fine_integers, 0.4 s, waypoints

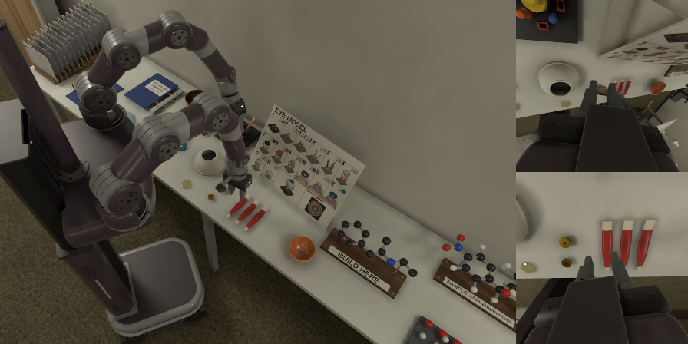R 428 -55 79, -1 2 -100, 62 -78 -2, 34. L 506 153 188, 8 -37 -93, 43 -82 37, 21. Base. Camera 162 -811 1275, 25 55 -80, 93 -37 4
42805,-5533,7892,-29466,-10279,-24,3400,50642,15345,18812,26796,6334,-148,2112,0,0,0

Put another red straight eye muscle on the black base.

42530,-6626,5248,-30296,-8143,-80,3168,54426,17542,18122,28509,-2457,1534,1339,-5,-6,0
